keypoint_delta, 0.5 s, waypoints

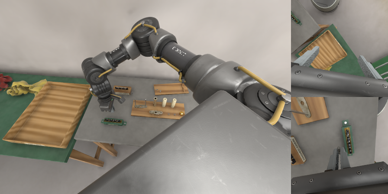R -190 594 329, 0 100 0, -7 0 -100, 7. L -573 256 84, 0 100 0, -82 0 -57, 110. Head -35 55. Camera 700, 0 82 57, 100 0 0

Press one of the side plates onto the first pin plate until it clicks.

R465540468499499493499499507 L500500500501501499501501500
